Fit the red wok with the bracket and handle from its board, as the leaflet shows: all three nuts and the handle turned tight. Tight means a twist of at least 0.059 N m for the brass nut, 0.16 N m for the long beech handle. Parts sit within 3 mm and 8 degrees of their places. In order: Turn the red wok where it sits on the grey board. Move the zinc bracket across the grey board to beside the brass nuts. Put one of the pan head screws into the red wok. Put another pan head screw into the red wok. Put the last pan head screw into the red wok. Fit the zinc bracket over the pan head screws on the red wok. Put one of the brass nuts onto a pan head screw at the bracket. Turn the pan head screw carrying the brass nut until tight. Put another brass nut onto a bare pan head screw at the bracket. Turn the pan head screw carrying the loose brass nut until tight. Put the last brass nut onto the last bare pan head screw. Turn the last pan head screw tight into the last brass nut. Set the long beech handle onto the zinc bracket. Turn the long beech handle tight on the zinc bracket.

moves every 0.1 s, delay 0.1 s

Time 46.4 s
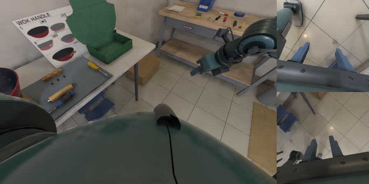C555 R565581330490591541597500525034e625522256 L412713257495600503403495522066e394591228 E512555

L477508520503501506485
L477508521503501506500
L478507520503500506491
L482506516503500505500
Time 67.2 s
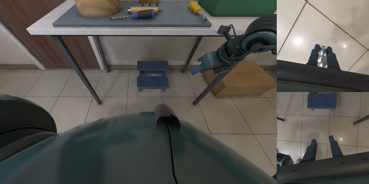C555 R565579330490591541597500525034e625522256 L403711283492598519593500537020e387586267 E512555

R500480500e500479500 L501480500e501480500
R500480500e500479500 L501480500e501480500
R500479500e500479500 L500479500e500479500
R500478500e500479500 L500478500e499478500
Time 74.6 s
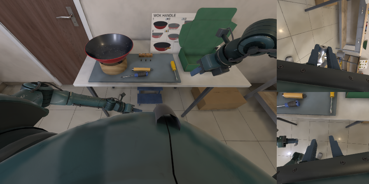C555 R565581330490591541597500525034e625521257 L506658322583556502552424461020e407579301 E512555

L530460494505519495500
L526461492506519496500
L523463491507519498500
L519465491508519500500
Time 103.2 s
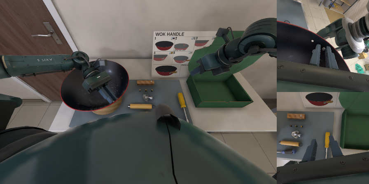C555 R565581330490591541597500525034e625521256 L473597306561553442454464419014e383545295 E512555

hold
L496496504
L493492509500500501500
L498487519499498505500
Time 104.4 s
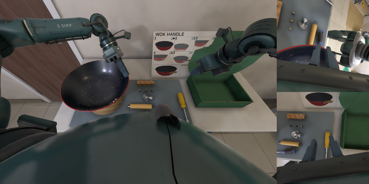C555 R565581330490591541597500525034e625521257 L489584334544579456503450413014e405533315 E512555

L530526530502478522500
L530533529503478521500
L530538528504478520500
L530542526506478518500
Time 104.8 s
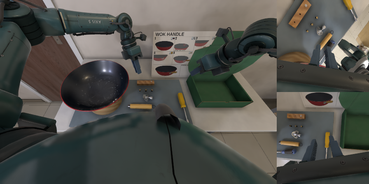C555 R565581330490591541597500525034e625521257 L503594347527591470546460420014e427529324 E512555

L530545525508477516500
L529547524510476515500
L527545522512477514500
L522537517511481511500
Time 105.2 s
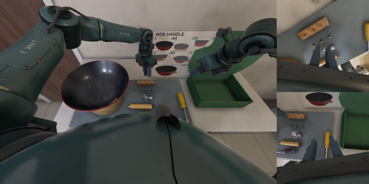C555 R565581330490591541597500525034e625521257 L516612358510599486577483439014e451535326 E512555

L515527511508486507500
L507515506505492503500
hold
hold
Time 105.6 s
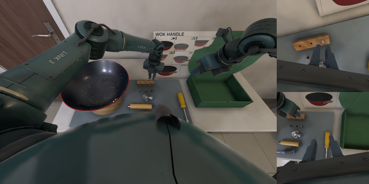C555 R565581330490591541597500525034e625521256 L522624364500600499590500456014e466541324 E512555

L500501500
hold
hold
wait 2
L500507501
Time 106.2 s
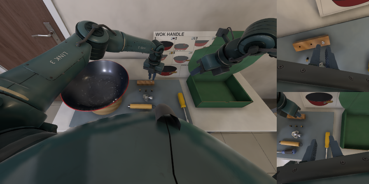C555 R565581330490591541597500525034e625521256 L523624364500600500590500456014e466541324 E512555

L501513502
L501514502
L501512502
L501510500
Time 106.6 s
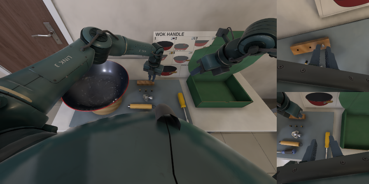C555 R565581330490591541597500525034e625521256 L523629365500600500590500456014e468545323 E512555

L500508500
L500505500
hold
hold
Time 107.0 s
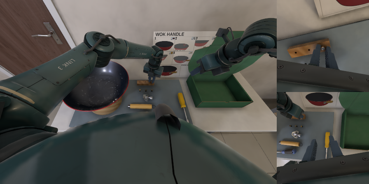C555 R565581330490591541597500525034e625521256 L523632365500600500590500456014e469547322 E512555

L500499500500500501485
hold
hold
hold
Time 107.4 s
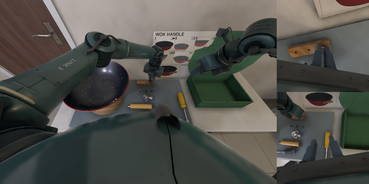C555 R565581330490591541597500525034e625521256 L523632365499600500590500456008e470547322 E512555

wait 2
L500497500
L500492500
L499480500500501499500
L497470499499502498500e487475506
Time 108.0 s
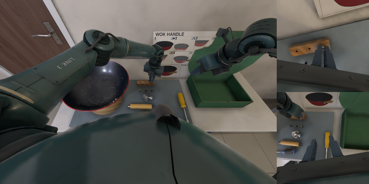C555 R565581330490591541597500525034e625521256 L523629365500600500590500456008e469546322 E512555

L489463494497508493500
L481460487494516487500
L474458481494521480500
L472458477495522476500
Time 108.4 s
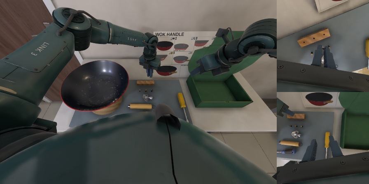C555 R565581330490591541597500525034e625521256 L518613361513599494581486442008e455534326 E512555

L470458474497522474500
L469459473498522474500
L467461472499522474500
L464463469500523474500
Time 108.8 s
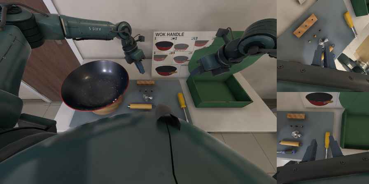C555 R565581330490591541597500525034e625521256 L505595350544588481548460422008e422531323 E512555

L460471465502523474500
L456480461502524475500
L456495459503524477500e457515464
L459509458504523479500
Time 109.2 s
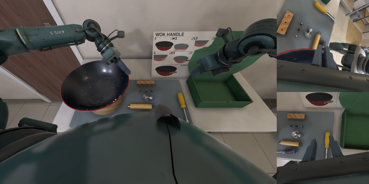C555 R565581330490591541597500525034e626521257 L487584335564568465502453412008e396538309 E512555

L466521457504521480500
L476525460504517483500
L489520472503511490500
L500511487
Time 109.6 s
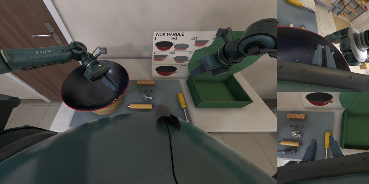C555 R565581330490591541597500525034e626521256 L474593318569553450466463413008e384544297 E512555

L503505496500501500500
hold
hold
L501500499
L502501498
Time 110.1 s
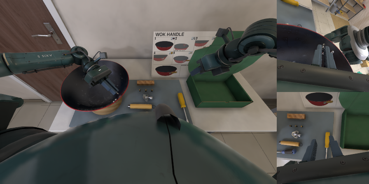C555 R565581330490591541597500525034e625521257 L475595316568553449464464414008e384546296 E512555

L503502497
L503502497
L503502497
L502502497
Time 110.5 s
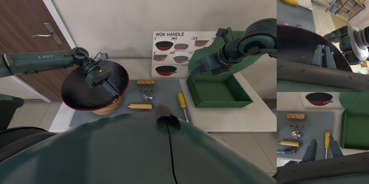C555 R565581330490591541597500525034e625521257 L476595315568553449464464414008e384546296 E512555

L502502498
L501501499
L501501499
L501501498
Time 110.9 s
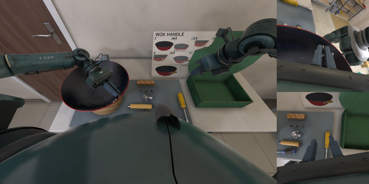C555 R565581330490591541597500525034e625521257 L477596314568553449464464414008e384546296 E512555

L502502498
L503502497
L504503497
hold
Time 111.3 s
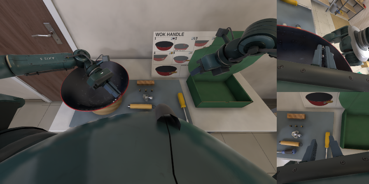C555 R565581330490591541597500525034e625521256 L478597313568553449464464414008e384546296 E512555

L500500500500500500510
L500500500500500500507
L500500500
hold
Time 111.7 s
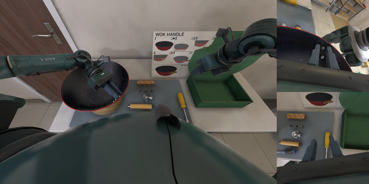C555 R565581330490591541597500525034e625521257 L478597313568553449464464414016e385547297 E512555

hold
hold
R493508501501494502500 L495496503
R485517503501486504500 L490492507500499501508
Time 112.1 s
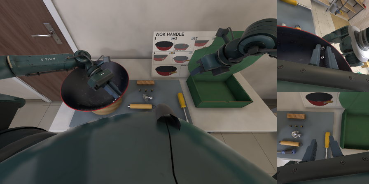C555 R565581330490591541597500525034e625521257 L478597312568553449464464414015e385547297 E512555

R477527504502479506500 L488487511498495506500
R469535505504473508500 L488483510496491513521
R466540504505470509500 L492482506495486519500
R465541503506470510500 L497485502494482523517
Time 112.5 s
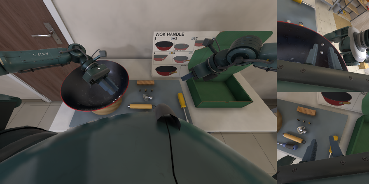C555 R556592332471588538585506552034e625528260 L474592316566558453474458413031e382543294 E512555

R464542502508470510500 L500489498494479525500
R464542501509471510500 L502491495495479525517
R463543500510471510500 L503492492496478524500e505485505
R464542499510472509500 L503493491496478524500
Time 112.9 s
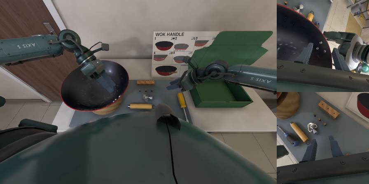C555 R540610333444578527553509584034e621543267 L473587315554577465516450415057e381538293 E512555

R471535498509477508500 L503493490496478524500
R479525498507484506500 L503494490496478523500
R489514499505492503500 L502495492498481519500
R496504500502497501500 L501496494499486513500
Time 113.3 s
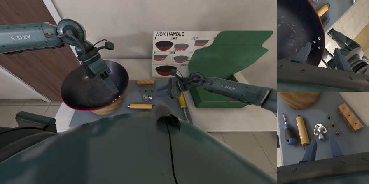C555 R528624333428568515522502598034e613561271 L474583311534591476559459430061e386531299 E512555

L500498496499493507500
hold
L500500500
hold
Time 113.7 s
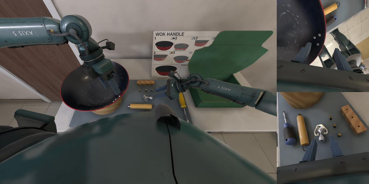C555 R527625333427567514519500598034e612563271 L475582310525594479572467439061e389529302 E512555

hold
hold
R493511498500501500500
R485521496
R484522497
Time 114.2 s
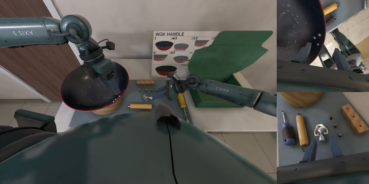C555 R525629332427567514520500598034e612564271 L475582310526594479572467438061e389529302 E512555

R488516500500501500500
R490513501
R491511501
R495507501
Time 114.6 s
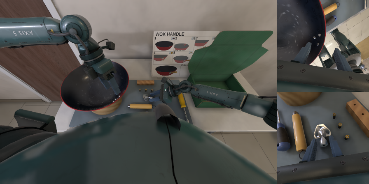C555 R519635332427567515520500598034e607568274 L475582310526594479572467438061e389529302 E512555

hold
hold
R500500500500500500494
hold
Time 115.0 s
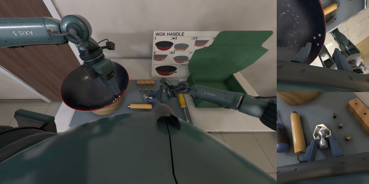C555 R518637332427567515520500598034e606569274 L475582310526594479571467438061e389529302 E512555

hold
R500500500500500500494
hold
R500500500500500500494
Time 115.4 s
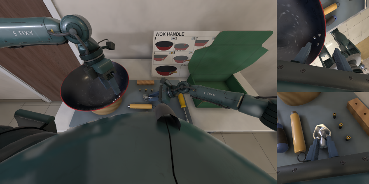C555 R518637332427567515520500598022e606569274 L475582310526594479571467438061e389529302 E512555

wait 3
R500500500500500500494
hold
hold
R500493500
R500485499499500500500e505488502
R498478498495502503500e506486502
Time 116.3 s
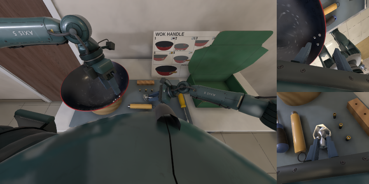C555 R518636332427567515520500598021e606569274 L475582310526594479571467438061e389529302 E512555

R495474495489505507500
R492475491482508511500
R490477488476510515500
R488479485473510517500
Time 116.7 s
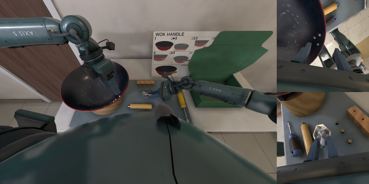C555 R517626330422562510526517595021e609565274 L475583310526594479571467438061e389529302 E512555

R488480484473510517500
R489481483472509517500
R490481483472508517500
R490482484472507517500
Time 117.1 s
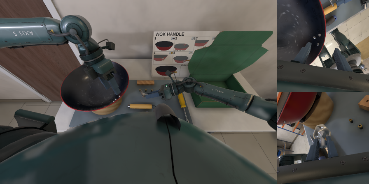C555 R512617323410543501529560575021e610570270 L475583310526594479571467438061e389529302 E512555

R490483483472507517500
R490483483472507517500
R491483484473507517500
R491484486473507517500
